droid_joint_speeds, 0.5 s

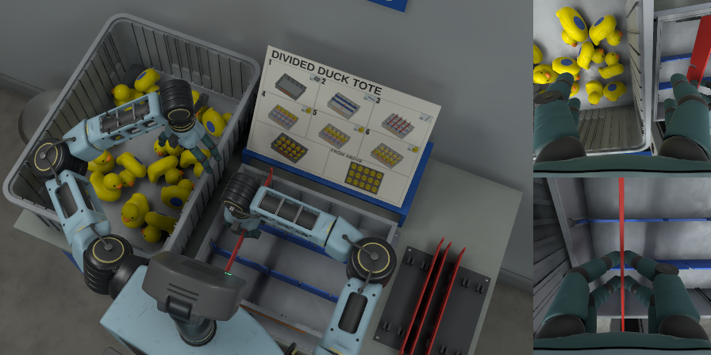R joints 88 0 -90 96 -94 89 -2, 352 103 146, 4 1 -100, 14 -99 0, 0, tips 18 -6 130, 19 7 131, -19 7 130, -19 -7 130. L joints 70 65 -48 116 93 -115 138, 410 291 255, 0 0 -100, 0 -100 0, 112, tips 19 66 131, 19 -66 131, -19 -66 131, -19 66 131. Torso joints 595. Base. Camera -103 -261 1699, 34 23 -91, 53 -85 -1

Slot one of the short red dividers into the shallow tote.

[-0.03, -0.01, -0.05, 0.00, -0.03, -0.03, 0.01, 1.00, 0.000, 0.000, 0.000, 0.000, 0.000, 0.000, 0.000, 0.000, 0.000, 0.000, 0.000, 0.000, 0.00, 0.00, 0.00, 0.00, 0.00, 0.00, 0.00, 0.00, 0.000, 0.000, 0.000, 0.000, 0.000, 0.000, 0.000, 0.000, 0.000, 0.000, 0.000, 0.000, 0.000, 0.000, 0.000, 0.000]
